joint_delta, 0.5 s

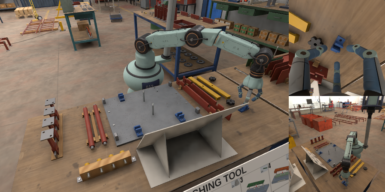R joints -32 62 37 -5 75 28, 577 367 77, 1 -1 -100, 100 9 1, 58, tips 0 -37 147, 32 18 146, -32 19 147. Torso joints 279. Base. Camera 1090 -436 676, -76 28 -58, 37 93 -4

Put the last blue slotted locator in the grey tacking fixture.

R501505504501488500495t500505500i496498500m505497500 B500500500
